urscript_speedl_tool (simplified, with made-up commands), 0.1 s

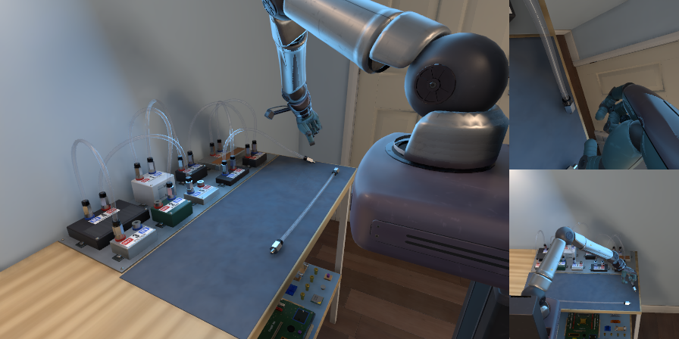R 193 363 1023, 40 90 -14, 8 11 99, 16, tips 17 25 106, 17 69 108, 6 43 74, -10 41 66, -21 39 60. Base. Camera 451, -1 40 91, 100 3 0

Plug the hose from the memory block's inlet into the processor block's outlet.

speedl(in_tool([0.052, 0.161, 0.142, 0.02, 0.11, -0.51]), a=5)
rq_move(212)
set_thumb([0.000, 0.000, 0.000])
set_index([0.000, 0.000, 0.000])
set_middle([0.000, 0.000, 0.000])
set_ring([0.000, 0.000, 0.000])
set_little([0.000, 0.000, 0.000])
set_base([0.000, 0.000, 0.00])
